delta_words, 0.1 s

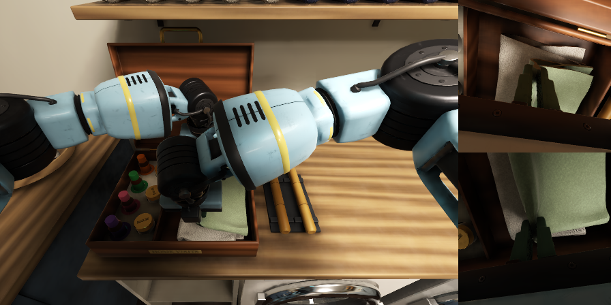R -69 408 245, 0 97 23, 100 0 0, 8. L -67 403 422, 1 99 14, 100 -1 2, 8. Base. Head 0 42. Camera 503, 0 67 74, 100 0 0

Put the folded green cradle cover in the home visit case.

R left 24 down 20 tipaway 0 close 4 L left 23 down 20 away 1 close 3 B500500500
